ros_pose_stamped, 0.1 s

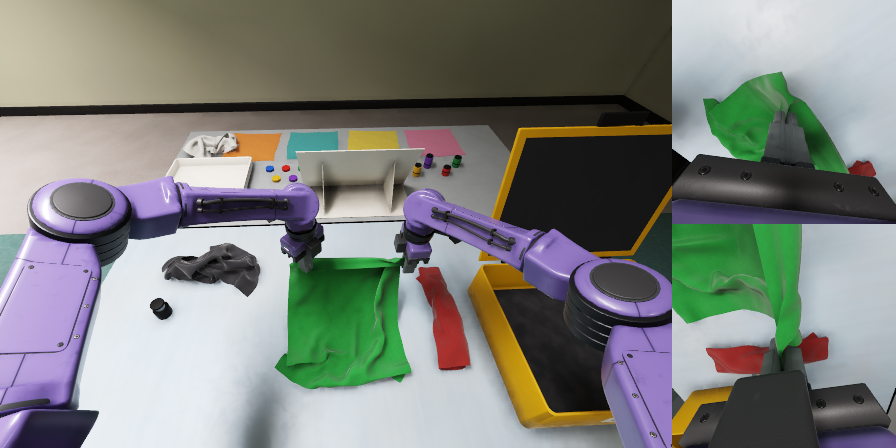R 615 -104 155, 0 0 -100, 98 21 0, 7. L 564 155 177, 0 0 -100, 84 -55 0, 2. Base. Head 9 46. Camera 130 12 790, 69 10 -72, 15 -99 0
right_pose: {position: {x: 0.6153, y: -0.1037, z: 0.1549}, orientation: {x: 0.629, y: 0.777, z: 0.000, w: 0.000}}
right_gripper: {position: 0.0070}
left_pose: {position: {x: 0.5641, y: 0.1553, z: 0.1773}, orientation: {x: -0.880, y: -0.475, z: 0.000, w: 0.000}}
left_gripper: {position: 0.0023}
base: {forward: 0.0000, left: 0.0000, turn_left: 0.000}
head: {pan: 0.151, tilt: 0.800}

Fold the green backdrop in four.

right_pose: {position: {x: 0.6154, y: -0.1039, z: 0.1551}, orientation: {x: 0.629, y: 0.777, z: 0.000, w: 0.001}}
right_gripper: {position: 0.0000}
left_pose: {position: {x: 0.5641, y: 0.1555, z: 0.1774}, orientation: {x: -0.880, y: -0.475, z: -0.001, w: 0.001}}
left_gripper: {position: 0.0013}
base: {forward: 0.0054, left: 0.0000, turn_left: 0.000}
